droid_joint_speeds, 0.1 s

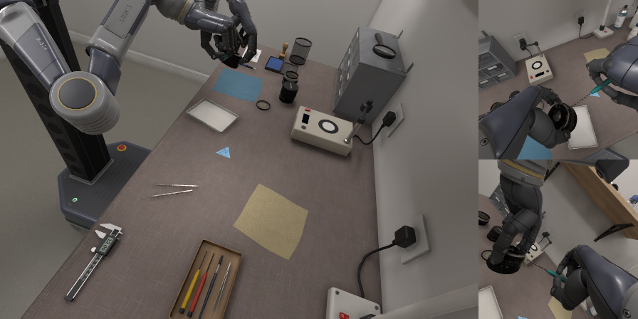R joints 17 73 -68 113 21 -93 53, 515 5 257, 45 -1 -89, 85 31 43, 0, tips 18 35 107, 19 54 108, 7 45 64, -10 43 57, -22 42 52. L joints 35 68 -51 100 63 -101 56, 496 107 220, -23 -36 -91, -97 0 25, 55, tips 15 -13 124, 24 -83 125, 6 -84 125, -10 -43 55, -22 -42 51. Torso joints 535. Camera 685 -605 596, -8 65 -75, 94 30 16

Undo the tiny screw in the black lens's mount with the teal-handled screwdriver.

[-0.05, -0.01, -0.02, -0.04, -0.03, 0.01, 0.02, 1.00, 0.000, 0.000, 0.000, 0.000, 0.000, 0.000, 0.000, 0.000, 0.000, 0.000, 0.000, 0.000, 0.000, 0.000, 0.000, 0.00, 0.00, 0.00, 0.00, 0.00, 0.00, 0.00, 0.59, 0.000, 0.000, 0.000, 0.000, 0.000, 0.000, 0.000, 0.000, 0.000, 0.000, 0.000, 0.000, 0.000, 0.000, 0.000, 0.000]
